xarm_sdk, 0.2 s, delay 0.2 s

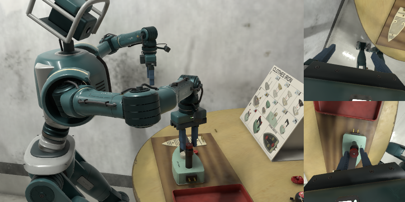R 413 -214 925, 0 0 -100, -93 -36 0, 33. L 340 297 1008, 0 1 -100, 0 -100 -1, 110. Base. Camera 203 -1235 1467, 9 93 -35, 99 -10 -4
right.set_servo_cartesian([413.5, -214.1, 925.5, 179.9, 0.0, -69.2])
right.set_gripper_position(253)
left.set_servo_cartesian([340.4, 297.2, 1008.3, -179.7, 0.2, 0.0])
left.set_gripper_position(850)
base.move(0.0, 0.0, 0.0)

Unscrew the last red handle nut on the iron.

right.set_servo_cartesian([413.5, -214.4, 925.6, 179.9, 0.0, -93.1])
right.set_gripper_position(0)
left.set_servo_cartesian([340.4, 297.0, 1008.3, -179.7, 0.1, -0.1])
base.move(-0.2, 0.1, 0.0)
